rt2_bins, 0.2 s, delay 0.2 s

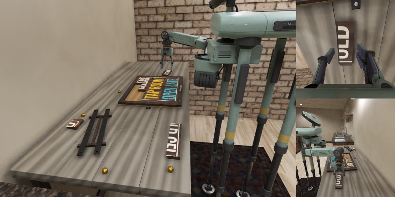R 482 -521 57, 0 0 -100, 99 -10 0, 64. Base. Camera 332 964 479, 19 -89 -42, -98 -19 -4

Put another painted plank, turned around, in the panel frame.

0 128 128 124 128 128 128 119 128 128 128
